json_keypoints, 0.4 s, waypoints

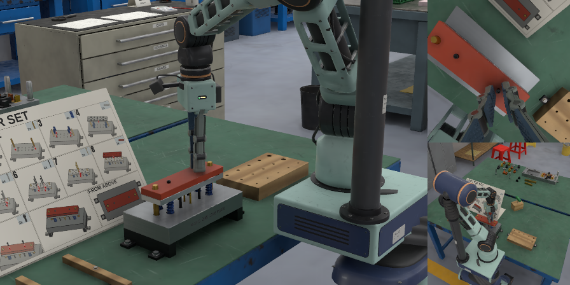R 319 133 964, 0 0 -100, 83 -56 0, 16. Base. Camera -624 1220 1484, 60 -73 -32, -77 -63 -1
{"arm": {"points": [318.9, 133.3, 1083.9, 304.1, 143.4, 963.9, 333.4, 123.4, 963.9]}, "base": [0.0, 0.0, 0.000]}

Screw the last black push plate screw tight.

{"arm": {"points": [318.4, 132.6, 1084.8, 306.4, 139.4, 964.8, 330.4, 125.8, 964.8]}, "base": [0.3, 0.4, 0.000]}
